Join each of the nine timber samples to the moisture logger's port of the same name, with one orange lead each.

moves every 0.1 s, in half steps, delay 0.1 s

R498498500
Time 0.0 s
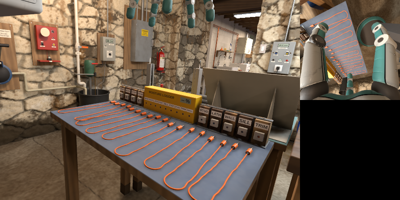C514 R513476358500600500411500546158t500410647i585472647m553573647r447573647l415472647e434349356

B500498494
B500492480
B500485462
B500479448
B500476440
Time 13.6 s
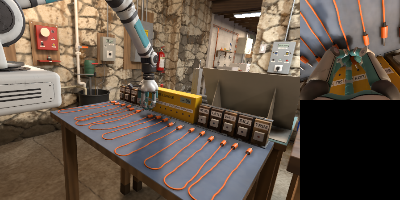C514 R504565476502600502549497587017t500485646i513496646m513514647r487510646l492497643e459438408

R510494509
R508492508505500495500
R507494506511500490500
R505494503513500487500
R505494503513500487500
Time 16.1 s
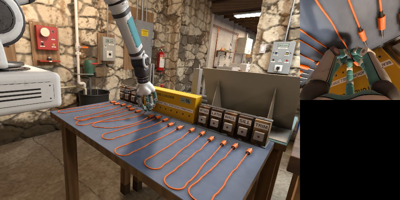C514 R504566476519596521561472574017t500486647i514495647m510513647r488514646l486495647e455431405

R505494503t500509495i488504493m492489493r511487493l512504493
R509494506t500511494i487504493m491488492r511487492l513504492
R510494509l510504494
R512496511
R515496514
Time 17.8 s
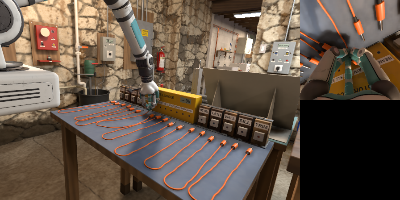C514 R508566481518597519562474574007t500484647i507492644m509503643r492502642l493491644e457435407

R497498493t500487499i520497503m509518504r490519504l479499503
R496496493t500486500i521497504m509518504r490519504l479497504
R494490492t500487501i515498502m507516503r491519504l486498502
R491484488t500496501i507500501m502508501r497511502l494499501
R489476485i502501500m500503500r500504500
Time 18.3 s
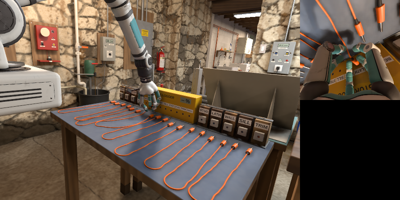C514 R507566480519596520562472574042t500470646i527490646m518522646r482521646l473491646e456433406

R484472482498500501500t500502500m499500500r501500500
R475464486490496508500m499499500r501498500
R464460494485492513500
R458472515479490518500
R453488532475490521500
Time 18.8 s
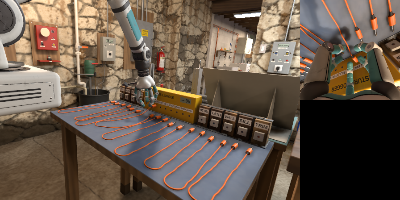C514 R501558476514598515560480577045t500470647i529491647m518525646r482525647l471490647e453428403

R461498536479490518500
R473500529487492513500
R487500511
hold
hold
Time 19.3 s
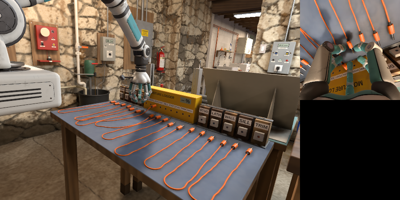C514 R492557483500600500556500583044t500470647i529491647m518524646r482524647l471491647e452435410

hold
R496510493
R489526485500502500500
R481544477
R478552472500502500500
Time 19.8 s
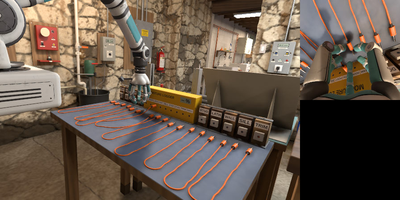C514 R491560482500600500556500583044t500470647i529491647m518524646r482524647l471491647e452436410

R481546477500504500500
R489534485
R496526491
R499518496
R500512498
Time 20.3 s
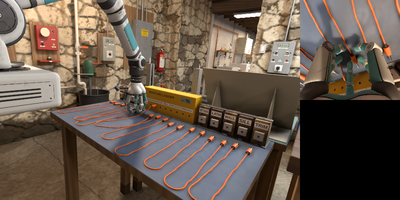C514 R487571478500600500558500581044t500470647i529491647m518524646r482524647l471491647e452438412

R500508498t500502500i498500500m499499500r501499500l502501500
Rt500505500i495501500m497496500r503496500l505502500
Rt500508500i492502500m495493500r505493500l508503500
Rt500510500i490503500m494491500r507491500l510503500
Rt500511500i489504500m493491500r507490500l511504500
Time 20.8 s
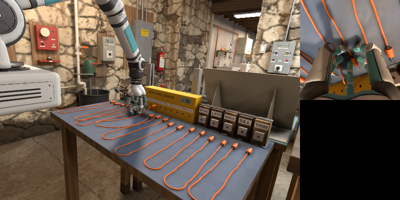C514 R487573478500600500558500581036t500474647i525492647m515521647r484521647l475492647e453440412

Rt500509500i491503500m499499500l509503500
Rt500504498i494502497m494494496r506494496l506502497
Rt500508496i490503494m490488493r510490493l510503494
Ri491503495m489488494r509490494l509503495
hold
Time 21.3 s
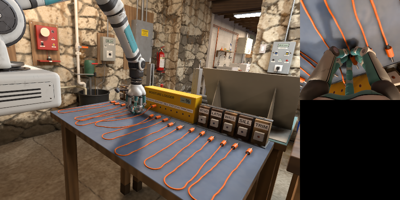C514 R487573478500600500558499581020t500485646i514495645m514515647r487513646l488496644e453440412

Rl503501499
hold
hold
R499486496
R497466497500498500500
R496448507502494499500t500505497i495502497m492493495r509496496l501501499
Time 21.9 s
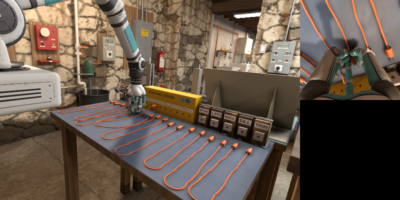C514 R487572478500600500558500581017t500485646i512496645m513513647r487510646l492497643e453439412

R494448515503492497500t500504498i497501498m493494496r508497497l500501500
R501472523505490495500
R508496527506488493500
R513510522503490495500
R513508515503494497500
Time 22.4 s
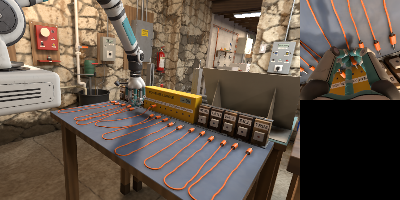C514 R487564483503600504551495586017t500485646i513496645m513514647r487510647l491497643e450435411

R507504506
R502500500502500500500
hold
hold
R507494504498498501500
